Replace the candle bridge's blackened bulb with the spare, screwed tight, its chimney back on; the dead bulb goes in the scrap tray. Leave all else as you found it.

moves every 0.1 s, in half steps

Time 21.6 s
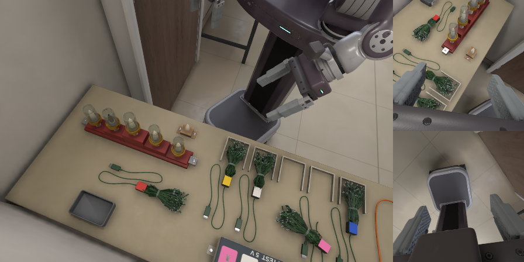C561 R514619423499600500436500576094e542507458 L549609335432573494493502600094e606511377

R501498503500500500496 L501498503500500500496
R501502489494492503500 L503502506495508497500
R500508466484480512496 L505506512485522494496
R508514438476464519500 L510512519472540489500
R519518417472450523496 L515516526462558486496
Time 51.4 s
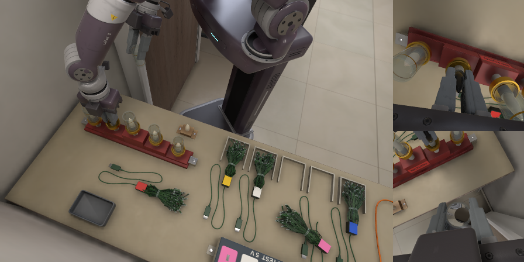C561 R461629387469584456418500558033e496517437 L445651343500600500599500487014e492545358

L502498501500384500500
L502498501499384502500
L502498501499384502500
L502498501502384501500
L502498501502386501500
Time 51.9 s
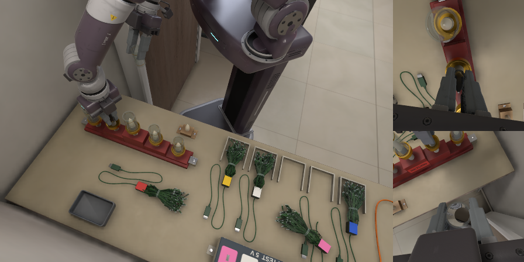C561 R460629387469584456418500558033e496517437 L445651343500600501561499579014e492545358

L502498501499386502500
L501498503499384502500
L501496503500408500500
L502492501500454500500
L502492501500488500500
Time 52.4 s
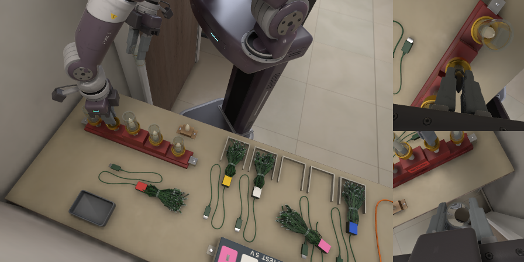C561 R460629387469584456418500558033e496517437 L445650343500600500494500600014e493544358

hold
hold
hold
L500486500
L500474500
L500468491499498502500
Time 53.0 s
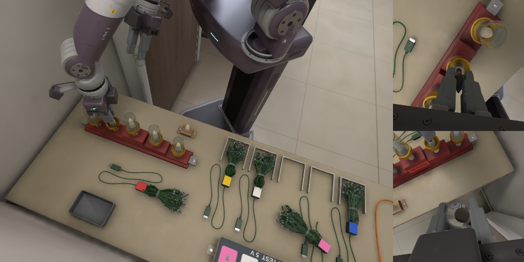C561 R460629387469584456418500558033e496517436 L445647343500600500494500600014e493543359

L501472478497494505500
L495488454496490512500
L491506432492486519500
L488518407489482524500
L488520391486478526500
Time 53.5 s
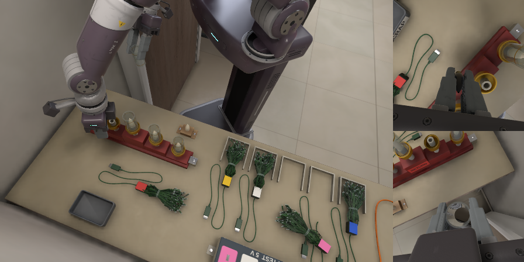C561 R460629387469584456418500558033e496517436 L443647326486599494482503598014e496542352

L486520383482478529500
L486520381482478529500
L486522381482480529500
L487520380480482528500
L487520384479482527500
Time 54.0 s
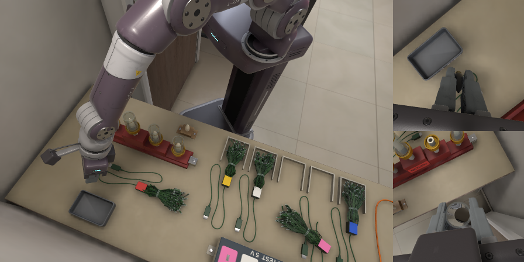C561 R461629387469584456418500558033e496517437 L439653295465591476463510592014e499551340

L489522394479484527500
L491530420480488525500
L494538447479492523500
L498534474484496517500
L502524492490500510500
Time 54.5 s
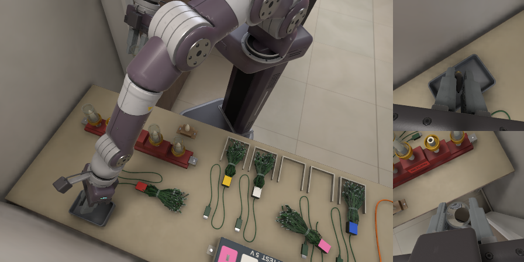C561 R461629387469584456418500558033e496517437 L436662279453578460453516587014e500564333

L502512501494500506500
hold
hold
hold
hold
Re496500498 Le508512506
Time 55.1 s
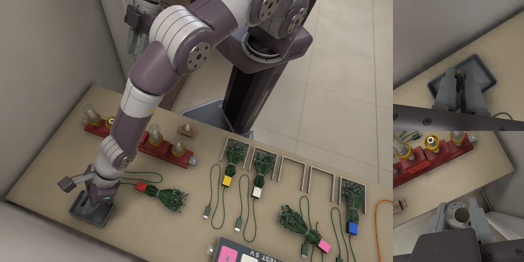C561 R461629387469584456418500558033e496517437 L436663279451577459453516587014e500566333

Re496500495 Le516520513
Re496500495 L502498501e517524514
Re496500495 Le517526514
Re496500495 Le519528515
Re496500495 Le517526514
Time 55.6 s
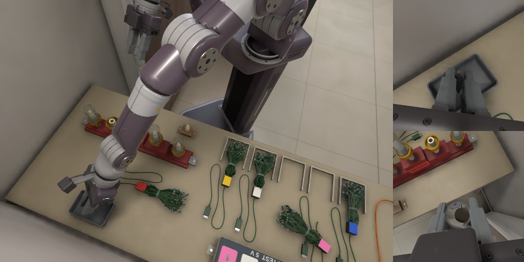C561 R461629387469584456418500558033e495517436 L436663279451577459453516587014e505572336

L502500501504500497500e505512503
L501504503508502498500e495500488
L501512503514504494500
L500520504517504493500
L499530502514502496500
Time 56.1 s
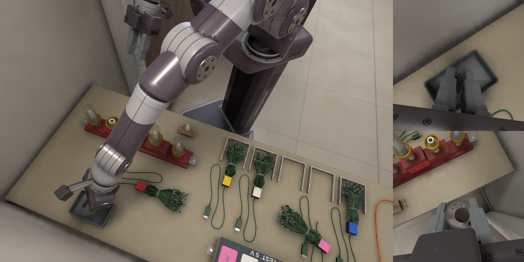C561 R461630387469584456418500558033e494516435 L436667279454583468455509589014e504575334

L501534503508502498500
L501528503
L501518503500500500510
L502508501499500502509
hold
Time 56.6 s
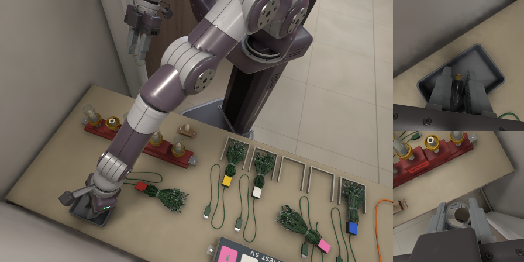C561 R461629387469584456418500558033e494516435 L436673279454584470456507589023e504581333

hold
hold
hold
hold
hold
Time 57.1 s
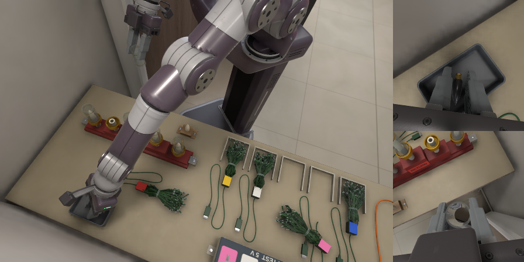C561 R461629387469584456418500558033e494516435 L436673279454583470456507589023e504581333

hold
hold
L501486503
L501474503e501482503
Re499500497 L503450504e503462506
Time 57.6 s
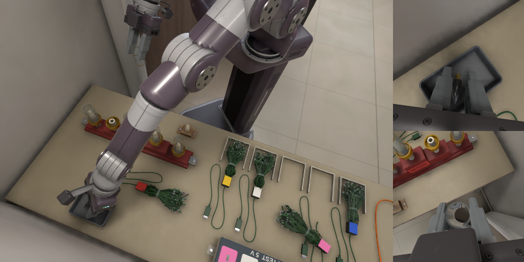C561 R461629387469584456418500558033e494516435 L436669279454583470456507589023e504579333

Re500500500 L507432508499500497511e505442507
L517420518500502496500
L530420532502504492500
L549430552504506488500
L565440569505508487500
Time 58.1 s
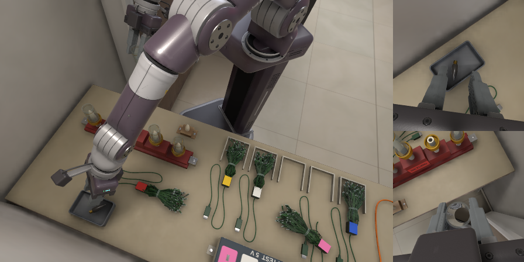C561 R461630387469584456418500558033e494516435 L444651287458586472459509591034e508560338

L574450578506510485500
L576456582507512483500
L578460583506512480500
Re510508515 L578462583506512480500e519454524
Re509508514 L579460581508514481500e547442548
